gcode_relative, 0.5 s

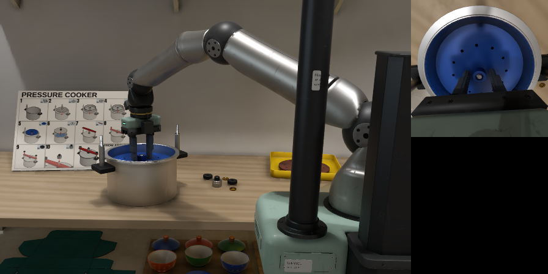R 479 525 122, 0 0 -100, 64 -77 0, 42. Base. Camera -830 323 498, 97 1 -23, 1 -100 2

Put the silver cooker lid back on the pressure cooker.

G91 G1 X-0.4 Y-9.8 Z37.3
